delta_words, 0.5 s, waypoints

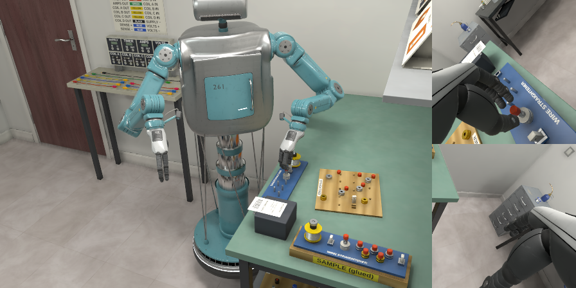R -231 757 1185, 0 100 0, 12 0 -99, 96, tips 15 -12 123, 21 106 124, 4 106 125. L 214 882 1356, 0 100 0, 52 0 85, 22, tips 15 -28 125, 24 -65 126, 6 -65 125. Base. Camera 1778, -4 49 87, 100 7 0

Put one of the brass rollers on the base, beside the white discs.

R right 0 L right 59 up 13 near 77 ccw 12 open 5t500503500i500497500m500498500 B500500500
